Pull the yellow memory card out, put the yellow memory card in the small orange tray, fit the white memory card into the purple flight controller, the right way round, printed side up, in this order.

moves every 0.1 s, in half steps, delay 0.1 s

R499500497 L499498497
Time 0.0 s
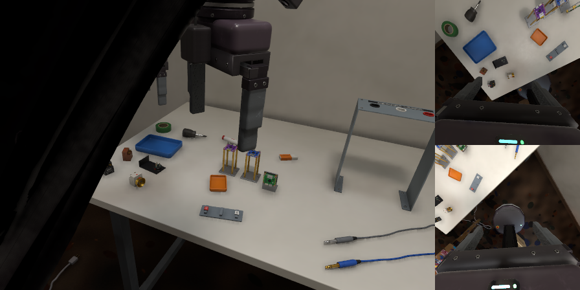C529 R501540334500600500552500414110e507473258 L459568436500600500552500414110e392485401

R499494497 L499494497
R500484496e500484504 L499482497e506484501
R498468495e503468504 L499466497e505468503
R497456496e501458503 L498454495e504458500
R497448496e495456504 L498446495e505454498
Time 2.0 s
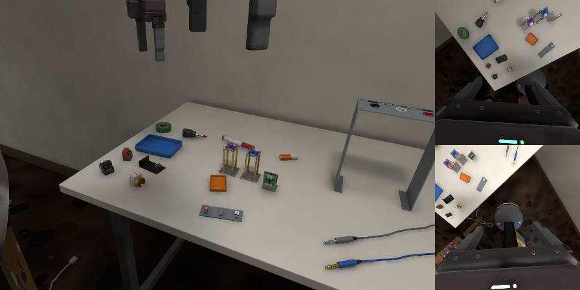C529 R501513334500600500552500414110e507446258 L459541436500600500552500414110e392458401

L500504500501502498500
L503514504502506496500
L504524506502508492500
L507532508501512489500
L511540510502514488500e484538523
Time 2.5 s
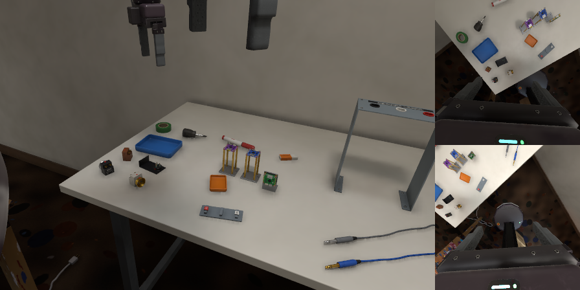C529 R501513334500600500552500414110e507446258 L460545438504600501547499412110e391460403

L514548512506516485500e477548527
L520554510506516480500e473554527
L525558508507516477500e471560526
L529562506508516475500e468568524
L533562501510516472500e467576521
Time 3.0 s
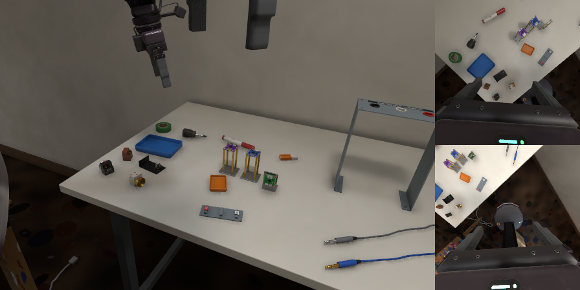C529 R501513334500600500552500414110e507446258 L465560441521598503533496406110e384473409

L538560500514512469500e462584517
L542556497514508469500e467586512
L544552493514504469500e470592507
L544546489515500467500
L539540489516494468500
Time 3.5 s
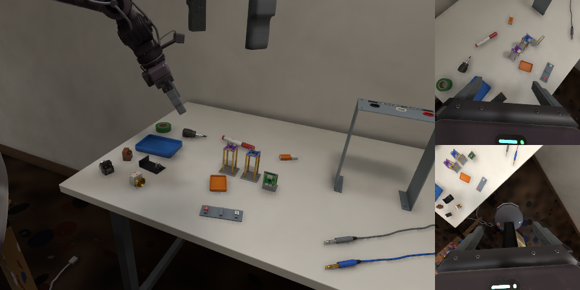C529 R501513334500600500552500414110e507446258 L475575442546588510524499403110e374496413

L538532488516490470500
L531526489515486472500e479596476
L522522489513480475500e476598468
L515520488511476479500e482596461
L510516489509474482500e488590458
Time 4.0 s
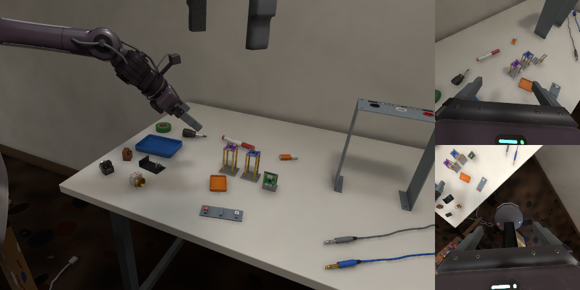C529 R501513334500600500552500414110e507446258 L486586439565569530537505407110e366523407

L502514488506474488500e492582455
L495514488503474490500e494574454
L490514488501474494500e499568454
L487514486499476497500e501560455
L487512486497478496500e504552457
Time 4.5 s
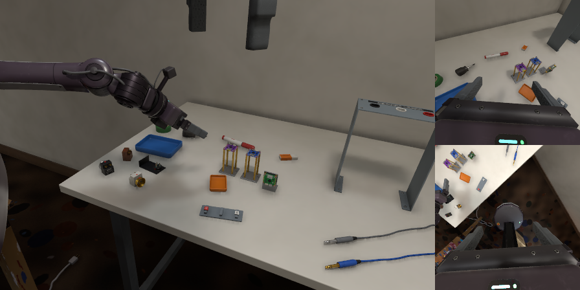C529 R501513334500600500552500414110e507446258 L485590437562562548559504419110e364544395

L485512486496480498500e504544462
L485510486496482500500e506534467
L488508489496486500500e507526474
L491506491497490501500e507520481
L495504493499494502500e505514489
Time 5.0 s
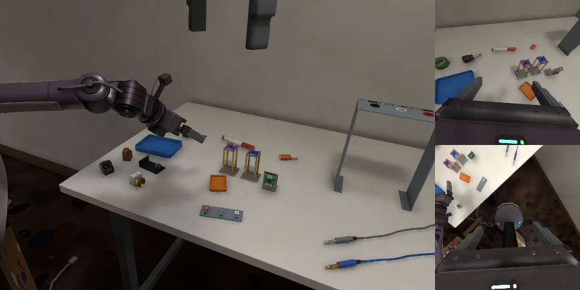C529 R501513334500600500552500414110e507446258 L482594434554564555572500430110e364555385

hold
hold
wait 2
L498496495
hold
L498496495
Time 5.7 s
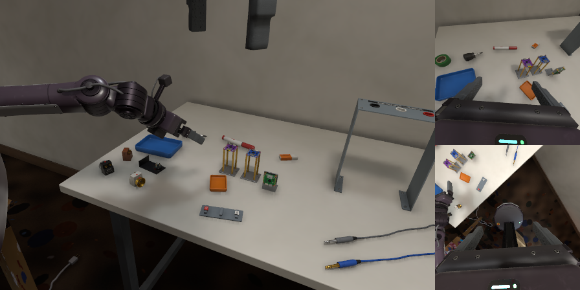C529 R501513334500600500552500414110e507446258 L481594433552564556573500431110e364556383

hold
hold
L499498497500500500460
L504500497497498501460
L508502497494494504460
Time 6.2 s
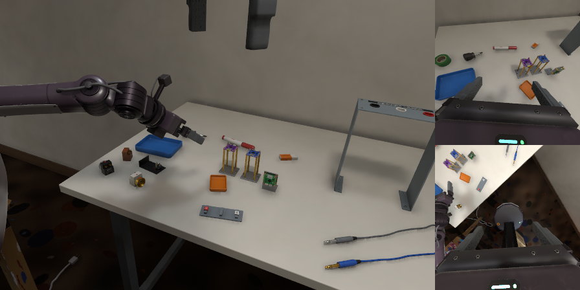C529 R501513334500600500552500414110e507446258 L481594433552564556573500431110e364556383

L516504495488492510500
L523506494484488514460
L530508493480486517460
L536510491477484519471
L537510490477484519500
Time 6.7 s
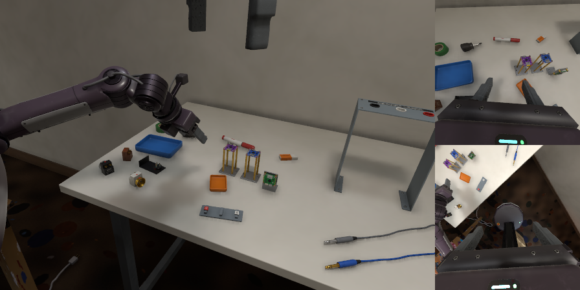C529 R501513334500600500552500414110e507446258 L487596432539577550580499440057e381569378

L537510490475484518500
L539512491474484516500
L541514490474484516500
L541518494474484516500
L544524498477486513500
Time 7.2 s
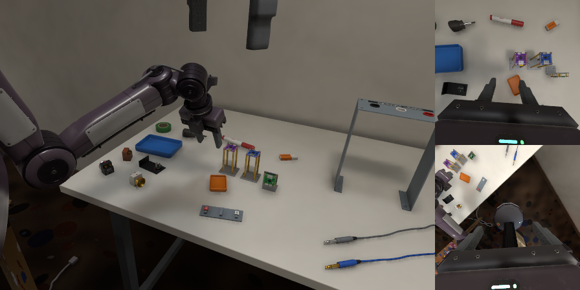C529 R501513334500600500552500414110e506446258 L499600431518593533588500452050e418577368

L543528500482490509500
L537528503487492507500
L525522504
L512514504
L504506500
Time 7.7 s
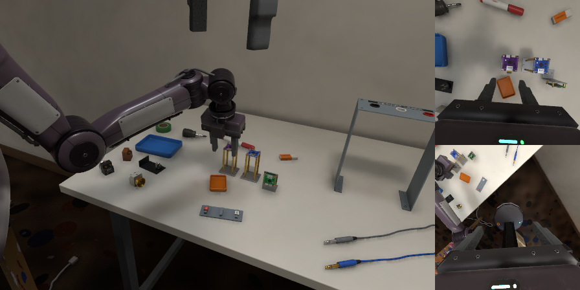C529 R501513334500600500552500414110e506446258 L508607432509597522591501459050e431571373

L501500498
hold
hold
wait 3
L501502503500500500495
L504504506
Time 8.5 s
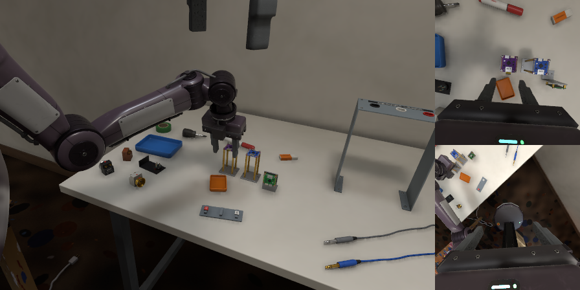C529 R501513334500600500552500414110e506446258 L509608432510597522591500459050e431570374

L504504509
L505504507
L502500505
L501498503500500500495
hold
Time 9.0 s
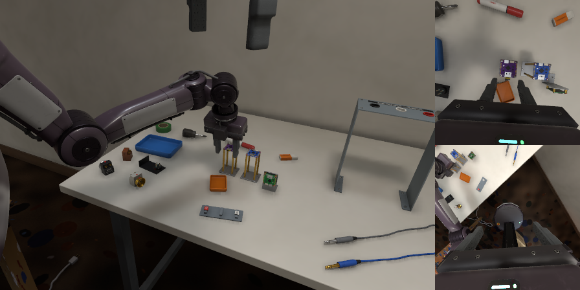C529 R501513334500600500552500414110e506446258 L510610434509597522591500459045e431569377

L501498498500500500495
hold
L499498497501500498495
hold
L496498498500500500495
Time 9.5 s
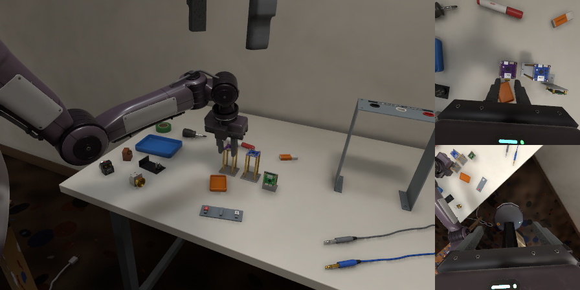C529 R501513334500600500552500414110e506446258 L511610435510597522591500459030e431569377

L498496499
L499496497500500500495
hold
L499498497500500500495
L499498497
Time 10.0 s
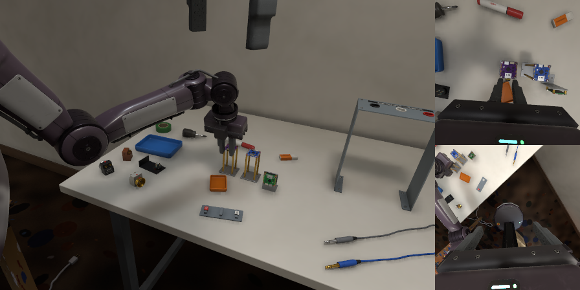C529 R501513334500600500552500414110e506446258 L510610435510597522591500459020e431569377

L499498497500500500495
hold
L499498497500500500497
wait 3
L499498497500500500497
hold
hold
L498498495
L496498494
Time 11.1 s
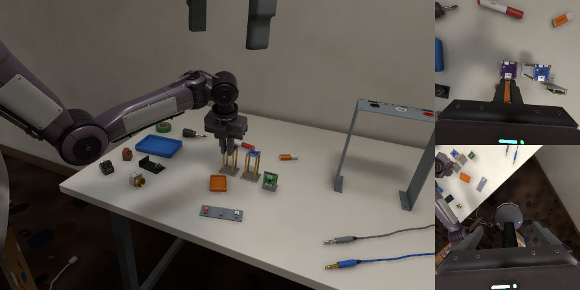C529 R501513334500600500552500414110e506446258 L510610435510597522591500459010e432569377

L496498491
L495498488
L492498485
L493498483
L494498486
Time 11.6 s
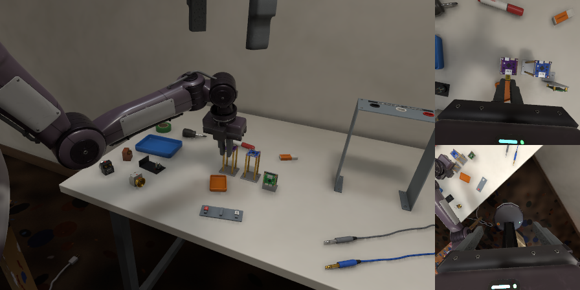C529 R501513334500600500552500414110e506446258 L509610433510597522591500459010e431570375

L495498488
hold
hold
L499496497
hold
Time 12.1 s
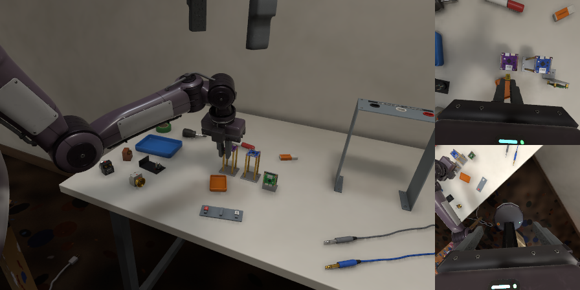C529 R501513334500600500552500414110e506446258 L509610431510597522591500459010e430571374

hold
L496502494500496500500
L495506488500490500500
L492510480497482501500
L490514472495476502500
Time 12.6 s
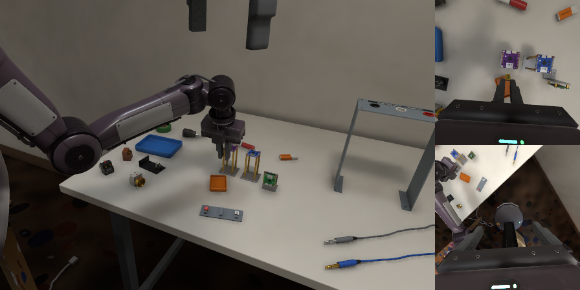C529 R501513334500600500552500414110e506446258 L508611429508597522593500464010e429571373

L487522464492472503500
L485530463490468502500
L488534467487470503500
L490538472483476502500
L494536481481484502500
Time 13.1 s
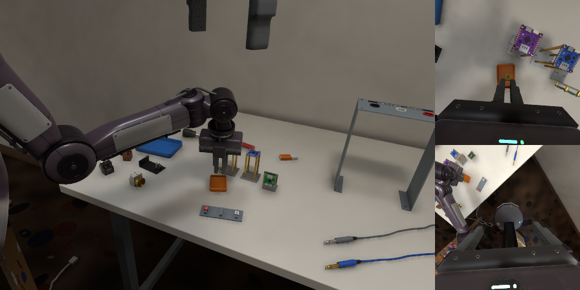C529 R501513334500600500552500414110e506446258 L505618422502599515599500488010e428574368

L497532489481492502500
L498520495486496502500
L497510496491498500500
hold
L499500497
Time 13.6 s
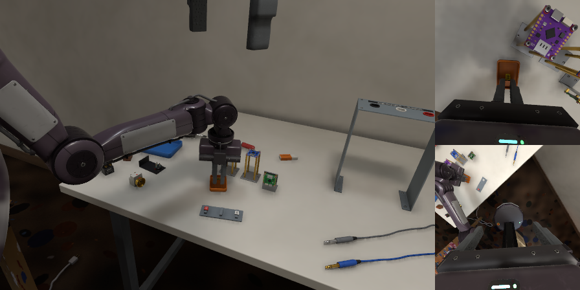C529 R501513334500600500552500414110e506446258 L504626419500600500600500497010e433573366

L499498497
hold
L499500497
L499504497
L498510499
L498512499
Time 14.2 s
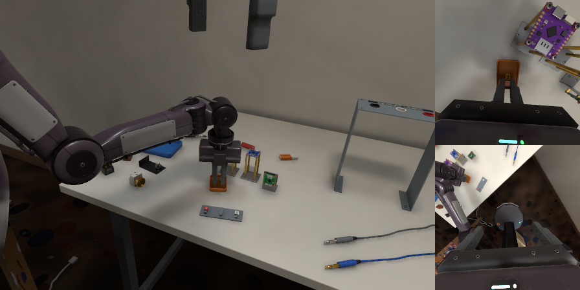C529 R501513334500600500552500414110e506446258 L504626419500600500600500497010e432573366

L498510499
hold
L498500499
hold
hold
L499498497500500500507
